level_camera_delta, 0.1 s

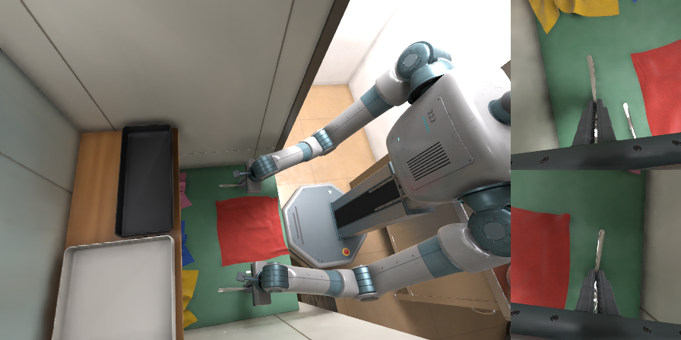R 60 1034 382, -25 96 9, -7 -11 99, 6. L 89 1032 -31, -23 96 -14, -6 13 99, 5. Base. Camera 1850, 11 91 40, 99 -12 0

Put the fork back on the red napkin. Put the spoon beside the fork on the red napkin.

R500500500500500500494 L499496502500500500495 B500500500
